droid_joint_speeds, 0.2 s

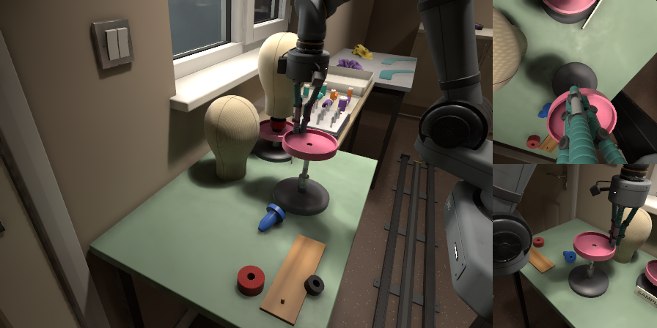R joints 32 -15 18 104 -19 69 -21, 515 -175 193, -1 1 -100, -26 -97 -1, 10. Torso joints 719. Camera 335 567 546, 34 -77 -54, -90 -43 4

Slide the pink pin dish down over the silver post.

[0.00, 0.00, 0.06, 0.12, 0.07, -0.22, 0.07, 1.00, 0.000]
